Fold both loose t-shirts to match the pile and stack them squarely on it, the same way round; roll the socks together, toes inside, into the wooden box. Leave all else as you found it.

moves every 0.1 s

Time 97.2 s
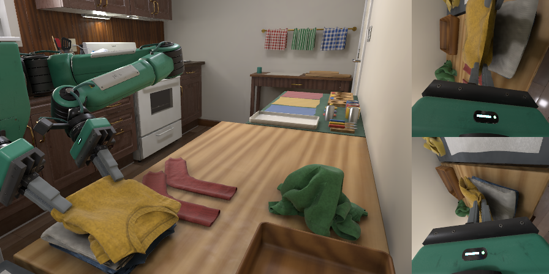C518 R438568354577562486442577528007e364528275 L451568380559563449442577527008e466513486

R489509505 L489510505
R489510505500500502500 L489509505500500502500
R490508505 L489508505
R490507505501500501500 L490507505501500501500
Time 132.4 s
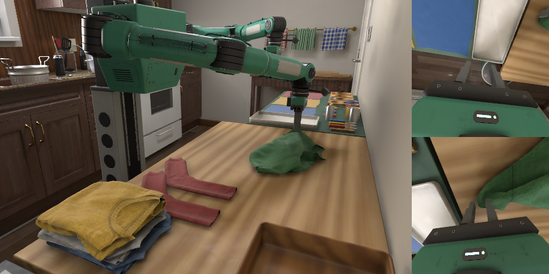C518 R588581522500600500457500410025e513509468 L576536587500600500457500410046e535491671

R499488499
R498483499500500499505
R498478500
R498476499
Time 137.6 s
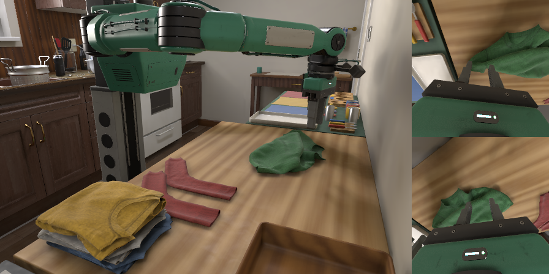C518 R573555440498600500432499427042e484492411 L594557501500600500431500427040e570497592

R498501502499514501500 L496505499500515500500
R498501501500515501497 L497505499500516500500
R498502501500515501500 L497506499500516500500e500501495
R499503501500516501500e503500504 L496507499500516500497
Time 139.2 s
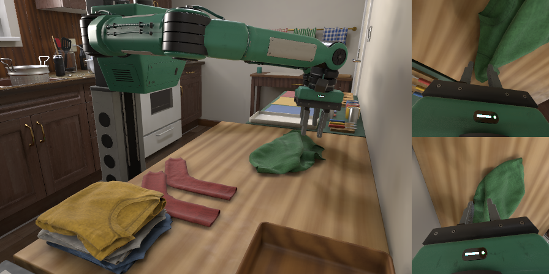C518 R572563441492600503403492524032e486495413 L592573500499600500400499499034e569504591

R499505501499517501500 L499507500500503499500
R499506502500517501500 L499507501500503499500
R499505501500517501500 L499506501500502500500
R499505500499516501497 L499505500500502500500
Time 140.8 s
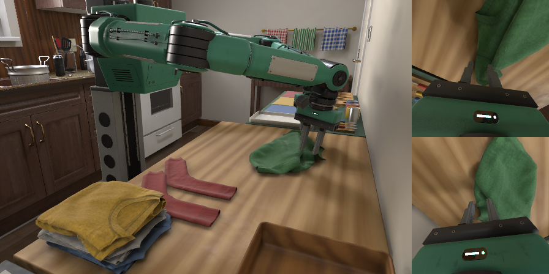C518 R572575442488599506427487568029e489502416 L592576500500600500400500504034e569507590

R499501500500501500500
hold
hold
hold
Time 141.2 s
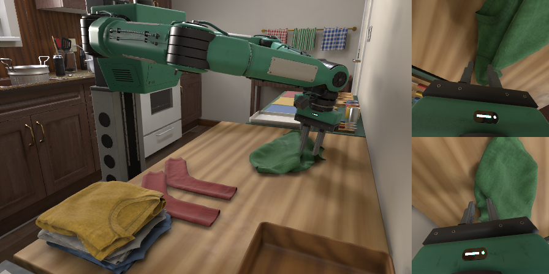C518 R572575442488599506428487568029e489502416 L592576500500600500400500504034e569507590

hold
hold
L499500501
hold
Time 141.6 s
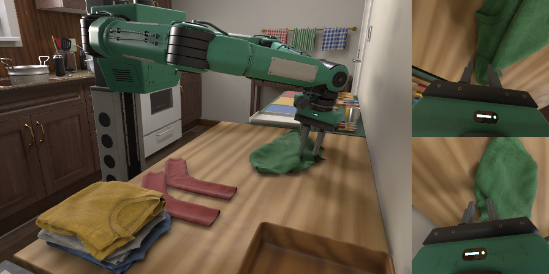C518 R572575442488599506428487568029e489502416 L592577500500600500400500504034e569507590

hold
hold
R499500501 L499500501
R499502501 L499501501
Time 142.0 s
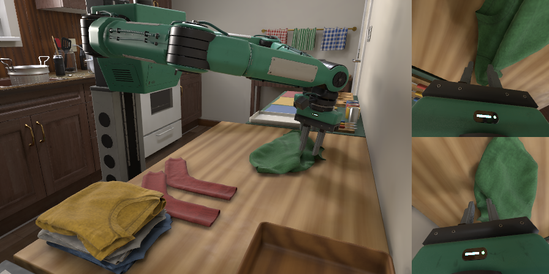C518 R572576442488599506428487568029e489502416 L592577500500600500400500504034e569507590

R500505501499500499500 L499504501
R500506501 L499506501500499500500
R499508502 L499507502
R499510502499500499500 L499508502500499500500e499504498
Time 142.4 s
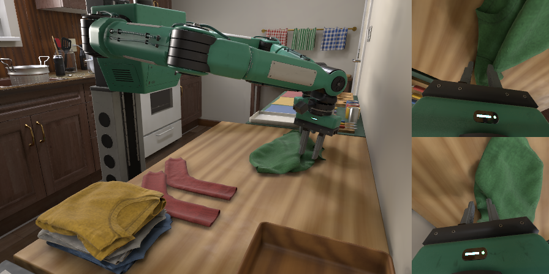C518 R572579443489599505428488568029e489504417 L592580501500600500400500503034e569508590

R500510502499500498500 L499510503e499504498
R500510502 L499510502500499500500e499505497
R499510501 L499510502
R499510501499500498500 L499509502
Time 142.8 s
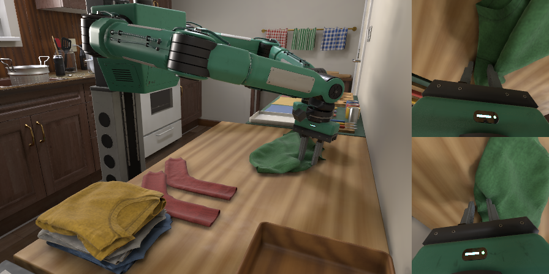C518 R572584443491599505427490568029e489506417 L591585501500600500400500502034e568510590

R500508502 L499508503500499500500
R500507502 L499506502
R499505501 L499504501
R499503500500500499500 L499505502
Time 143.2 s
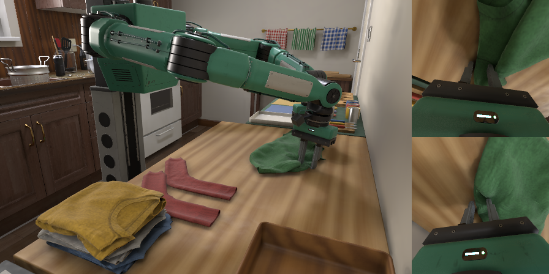C518 R572587444492600504427491568029e489508417 L591587502500600500400500501034e568511591

hold
R499502501500500500496 L499505501500500500493
L498505501
R499502501500500500495 L498505502501500499495
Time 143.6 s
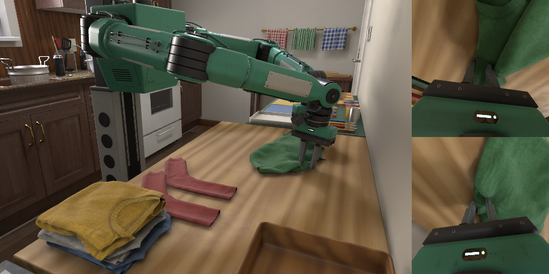C518 R572587444492600504427491568020e489508417 L591587502499600499400499501022e568511591

hold
R499502501499500499495 L498505501501500499494
hold
R498503501500500500495 L498506502500500500495
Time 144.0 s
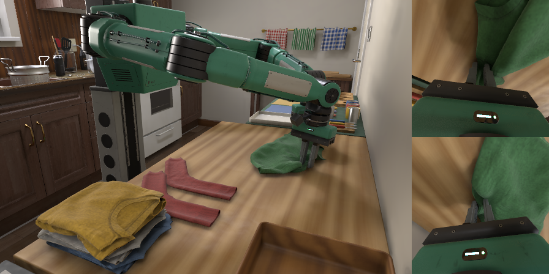C518 R572587444492600504427492568010e489508417 L591587502500600500400500501011e568511591

L497506502
R499503501500500500497 L497505501500500500497
R498503501
R498504501500500499495 L498506502501500500495
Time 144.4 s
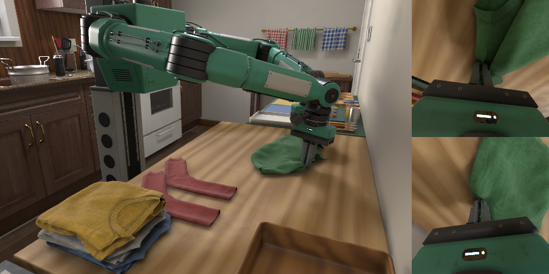C518 R572587444492600504427491568003e489508417 L590587502500600499400500501004e568511591

L497506502
R498504501 L497505501
hold
hold
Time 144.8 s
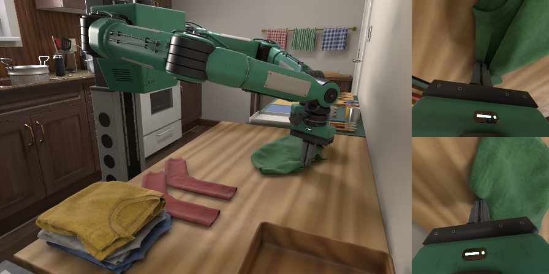C518 R572587445493600504427492568003e488508417 L590587502500600500400500501004e568511591

hold
hold
hold
R498498500499499499500 L499499502500502500500
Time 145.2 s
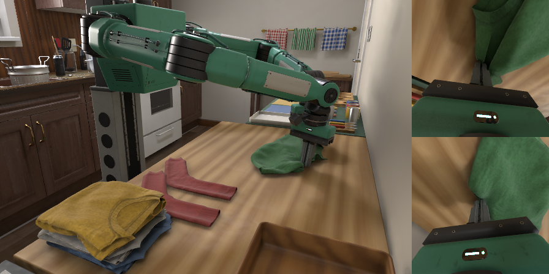C518 R571587445493600504427492568003e488508417 L590586502500600500400500501004e568511591

R498491500499498499500 L500493502500503499500
R498484499499498498500 L502485501500504499500
R498479500499497497500 L503479501500505498500
R498477499499497497500 L503477501499505498500e502487501
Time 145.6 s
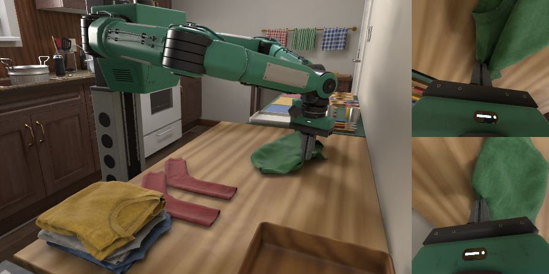C518 R571580444496600502424496565003e486504414 L591580502502600500400502508003e569509592

R499476498499497498500 L503477501499505499500
R499475499499496498500 L504475501499506499500
R499473499499496497500 L505473500499506498500
R498472498499496497500 L505471501500506498500
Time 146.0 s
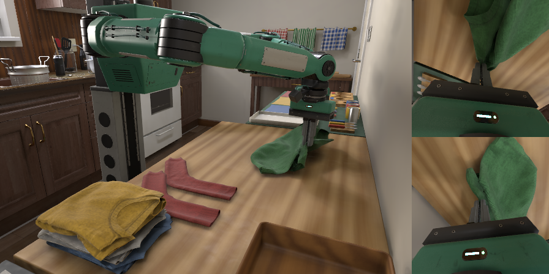C518 R571569443500600500421500561003e484498411 L594569502504600498401504516003e569503594

R499470497498496497500e497482496 L505470500500507498500
R499469498498496496500 L505469500499506497500
R500467499498496496500 L505468500499505497500
R499467498498497497500 L505467500499504496500e501484501
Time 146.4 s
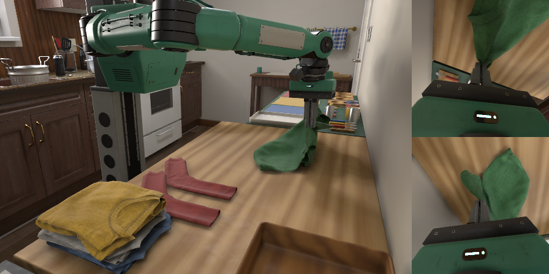C518 R571557442505600498418506557003e481490409 L596557502507600496403508524003e570496596

R500466498498498497500 L505466500499503496500e500481499
R500464498498498496500 L505464500499503496500
R500464498497497496500 L505464500499503496500
R500464497497497496500 L505464500499503496500
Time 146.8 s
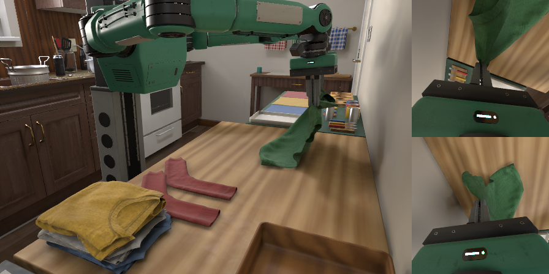C518 R572539441511599494416513553003e479483407 L599540502514599494405515529003e570488597

R501464498498497496500 L505464500499503496500
R501463498498498496500 L505463499499503496500
R501464498497498496500 L505464499499503496500e498483498
R501464498497497496500 L504465499499503496500e497482499
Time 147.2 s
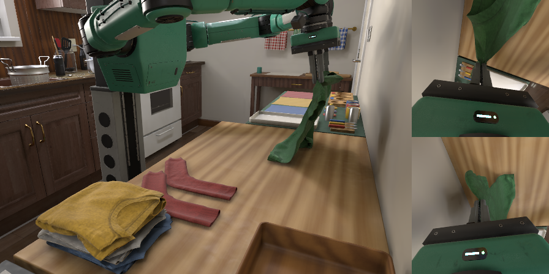C518 R572524440518598491415520549003e477475407 L602524502519598492408521533003e569481597

R501464497498497496500 L504464500499503496500
R501465497498498496500 L505465500499503496500
R502466497498498496500 L505465499499502496500
R502467498498498497500e500484505 L504467499499502496500
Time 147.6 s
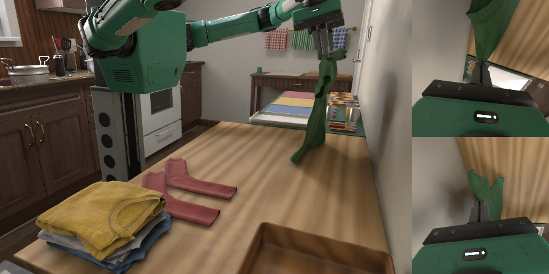C518 R574508438524597489415526546003e475469408 L604508501524596489410527536003e568474597

R501468498498498497500 L503469499499503497500
R501469499497498497500 L503470500499502497500
R501472498498498497500 L503471500499502497500
R502473498498498497500 L503473500499502497500
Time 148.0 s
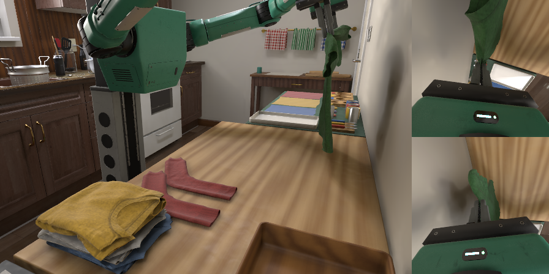C518 R575495437528595487415531542003e474462409 L606495501528595487413531538003e566468596

R501476498498499497500 L502475499499502497500e496487496
R501478499498499497500 L502478499500502497500
R500481499 L501481500
R500488500499499499500 L500489500500501499500
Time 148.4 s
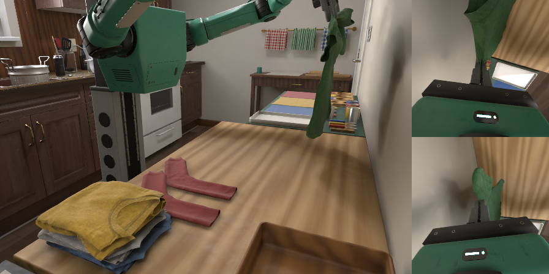C518 R575487437531594486415534541003e474459411 L607487500530594486415533540003e565463594

hold
R499499500
hold
hold
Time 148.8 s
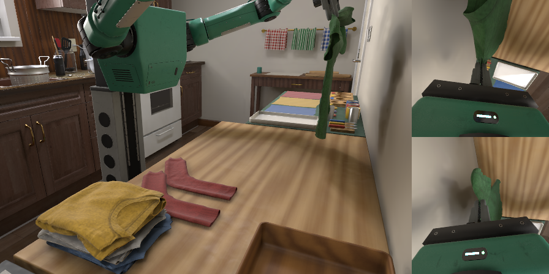C518 R576486437531594485415535540003e474458411 L607487500531594486415534541003e565463594

hold
hold
R498499500
hold
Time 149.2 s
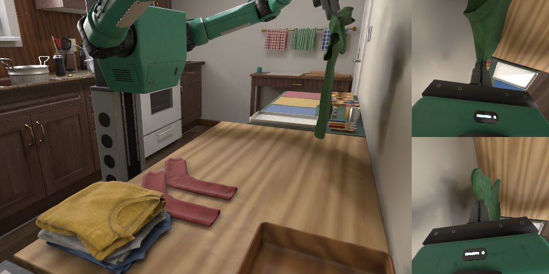C518 R575486437531594485415535540003e474458411 L607487500531594486415534541003e565463594

L498499501
hold
hold
hold
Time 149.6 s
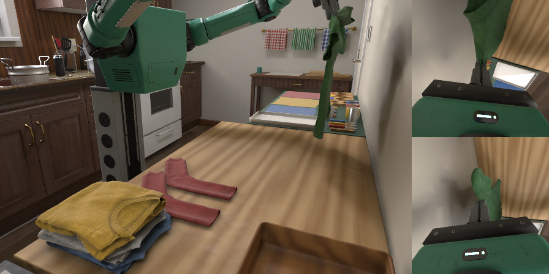C518 R575486437531594485415535540003e474458411 L607487500531594486415534541003e565463595

hold
hold
hold
hold
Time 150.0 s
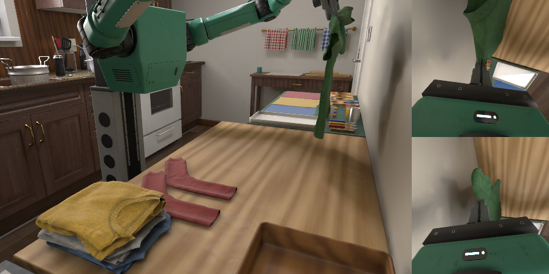C518 R575486437531594485415535540003e474458411 L607487500531594486415534541003e565463595

hold
hold
hold
R503502499 L503502499
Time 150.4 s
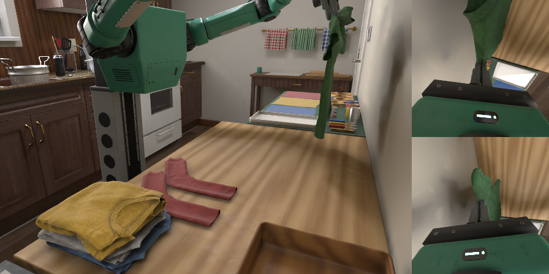C518 R575486437531594485415535540003e474458411 L607487500531594486415534541003e565463595

R507506497 L507505497
R508508496 L508508496
R508508496 L508508496
R507508496 L507508496
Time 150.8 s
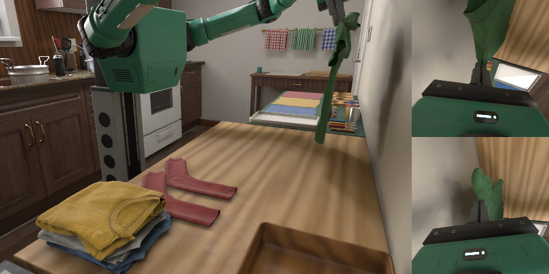C518 R580490435531594485415534540003e476460412 L611491498530594486415534541003e565465592

R507509497 L507509497
R507510497 L506510497
R506511497 L506511497
R504511498 L505511498
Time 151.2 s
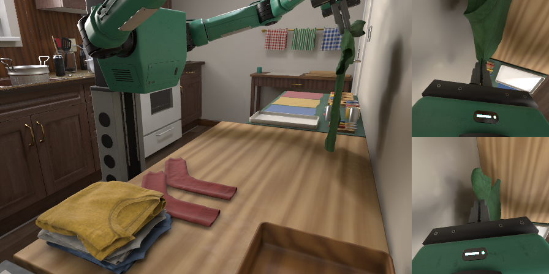C518 R583495433531594485415534540003e478463412 L614495497530594486415534541003e566467590

R503512499 L503512499
R501512500 L501512500
R499513500 L499513501
R497514501 L497514502499500499500
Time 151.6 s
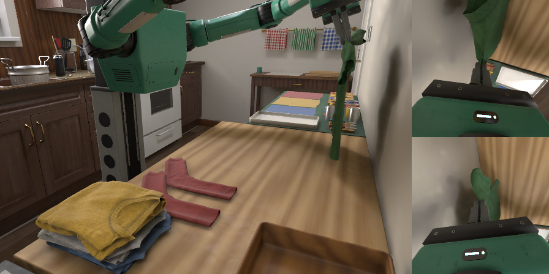C518 R584501433531594485415535540003e479466412 L615501496531594486415534541003e567471590

R495514502500500499500 L495514502e502507504
R493514503 L493514503e501505505
R491515504 L490514504500500499500
R489516505499500499500 L489516505
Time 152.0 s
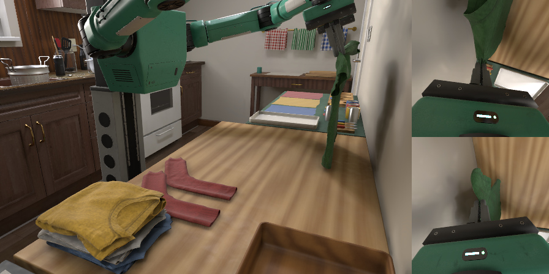C518 R582508434532594485415535540003e477469409 L613508497532594485415535540003e568473594

R489517505 L489518506499500499500
R487519506499500499500e494506493 L487519507499500499500
R485520507499500498500e492506492 L485520507500500498500
R482521509 L482521508500500498500
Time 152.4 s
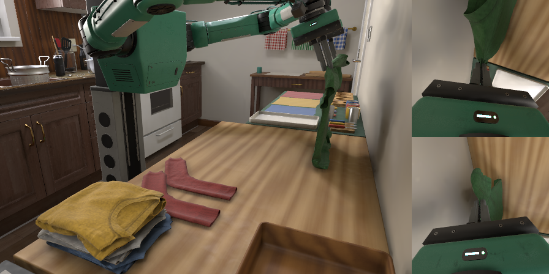C518 R575518437535592484416538539003e473471405 L606518500534593484416538540003e568477600

R480522509500500499500 L479522509499500499500
R478524510499500498500 L478523510499500499500
R476524511 L476524511499500498500
R475524512499500499500 L474524512e500510513
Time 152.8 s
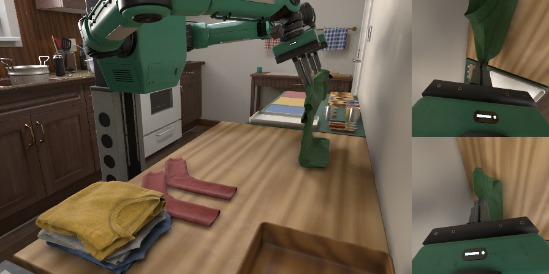C518 R567528441536592483417540539003e467475400 L598528504536592483417540539003e568482607

R474524512499500498500 L474523512500500499500e499507514
R474525512 L474525512499500498500
R474525512500500499500 L474525512
R475524512499500499500 L475523512500500499500
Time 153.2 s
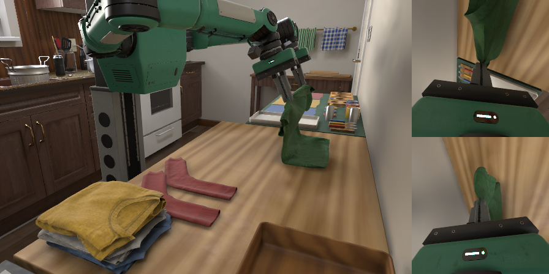C518 R554540447539590482418543539003e463480397 L585540510538591482418542538003e568487613

R475525512499500498500 L475524512500500498500
R476523511499500498500e495509496 L475523512499501498500
R476523511499500498500e496508497 L475523511499501498500
R477523512499500498500 L476523511499500498500
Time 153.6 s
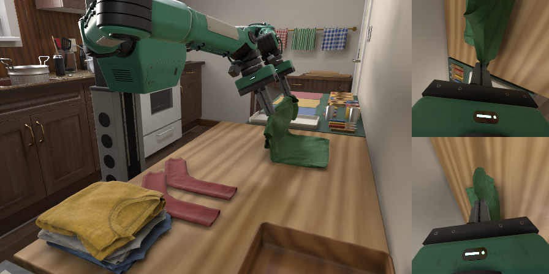C518 R544551452542589481420546538003e460484394 L575551515541589480420546538003e567492618

R476524511499500498500 L476524511499500498500
R476523511499500498500 L477523511499500498500
R476523511499500498500 L476523511500500498500e499513501
R477522511 L477522511500500498500e499512500
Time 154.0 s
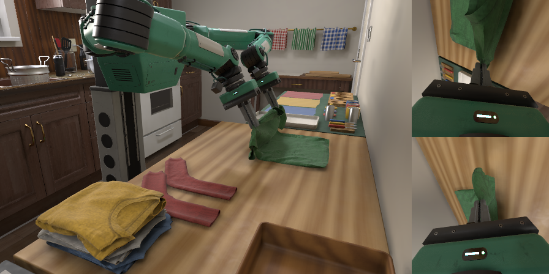C518 R535561456544587480421549538003e458490393 L566561519543588479421548538003e567498620

R478522510499500499500 L477521510499500498500e499513500
R479520510498500498500 L478520510499500498500e499514500
R479518510499500498500 L480517510499500498500
R480516509499500498500 L481516510499500498500
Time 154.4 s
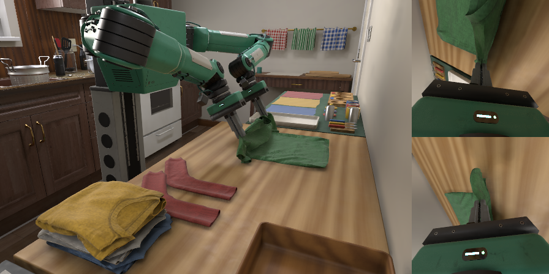C518 R525571461546586478423551537003e458497393 L555571524546586478422551537003e566504620

R482516508499500498500 L481515509
R483514508499500498500 L483514508500500498500
R484512507499500498500 L485512507499500498500
R485511507 L485511507499500498500
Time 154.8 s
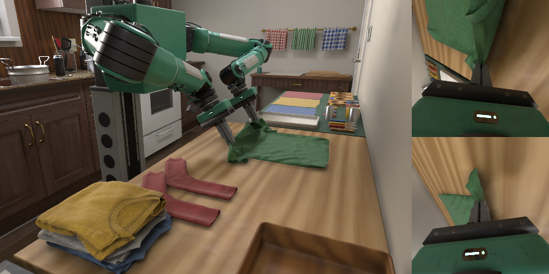C518 R518577464549584477424554536003e458504394 L548577528548584477424554536003e566510620

R487510507499500499500 L486509506
R488508506499500498500e503508503 L487508505499500498500
R488508505499500498500e502507502 L488508506
R489507505 L489506505
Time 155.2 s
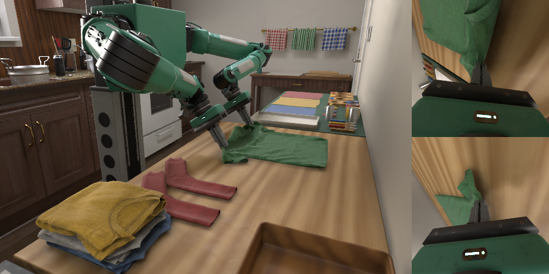C518 R513581467551583476425556536003e459508395 L543581530550583476425555535003e565514620

R490506505499500499500 L490506504500500499500
R491505504 L491505504499500498500
R492504504499500499500 L492504504
hold
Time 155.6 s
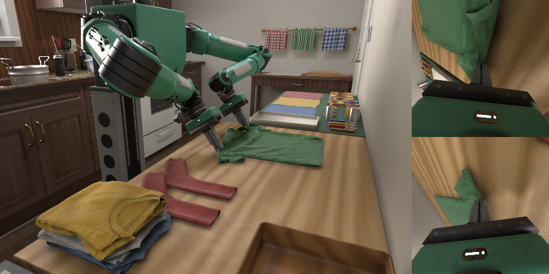C518 R509584469552582476426557535003e460511395 L540583532551582475426557535003e564518619

R498500501500500499500 L498500501
hold
hold
hold
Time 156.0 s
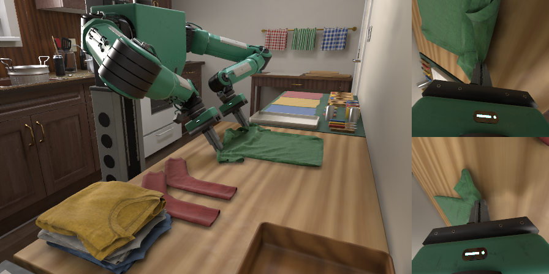C518 R509584469552582476426558535003e459512395 L540583532551582475426557535003e564518619

R499499500
L500499500
R500500500
L500500500
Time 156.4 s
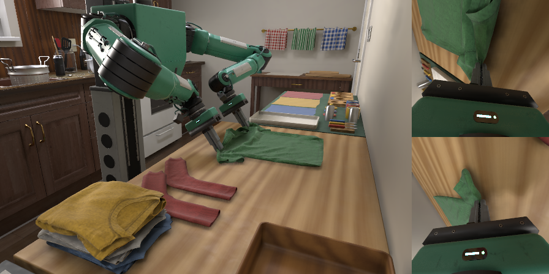C518 R509584469552582476426558535003e459512395 L540583532551582475426557535003e564518619

hold
R499499500
hold
R499499500500500500510 L499498501500500500510
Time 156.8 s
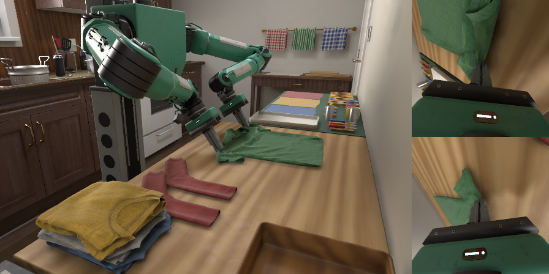C518 R509584468552582476426558535003e459512395 L540584532551582475426557535003e564518619

R499498500500500501505 L499498501500500500505
L499498500500500500503e502495498
R499498501 L499498500e502495497
R499498501501500501510 L499498500501500501511e501497499
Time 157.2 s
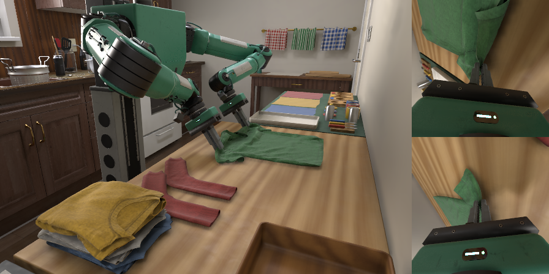C518 R509583468551582476426557535006e459511395 L540583532551582475425557535006e565517619

R498498501501500502500 L498498501501500502500
R497499501501500503508 L497499502501500503512
R495499503502500504500 L495499503502500504500
R492499504503500505500 L492499503503500505500
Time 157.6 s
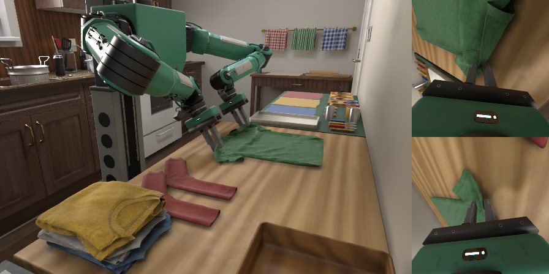C518 R508583469547586478423551537018e459510395 L538583533546586478422551537018e565516619

R489499505503500506500 L490499504503500506500
R488499505502500506504 L488499505503500506504
R489499506502500505500 L488499506502500506500
R489499506503500505500 L489499505502500506500
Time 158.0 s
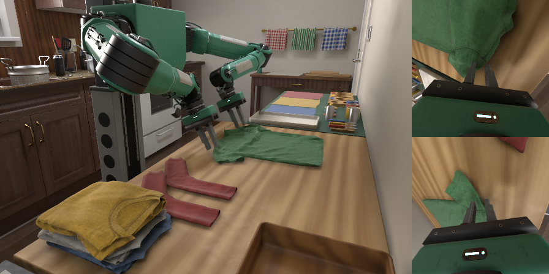C518 R503583472539590482419543539022e459509395 L534583535538591482418542539022e565515620

R490498505503500506500e500493498 L490498504503500505500
R491495503503500506503 L491495504503500505503
R492491504503500506500 L492491504503500506500
R492488504503500506500 L492488504503500506500
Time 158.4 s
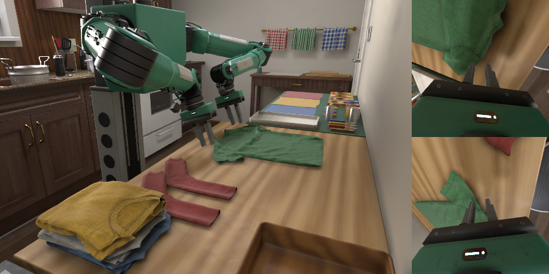C518 R499580473531594486415534540025e458506394 L530580536530594486415533540025e565513620

R492486504503500506500 L492486504503500506500
R493487503502498505500 L494487503502498506500
R497489502500495504500 L497489502500495504500
R500490502500493503500 L499490501499493502500
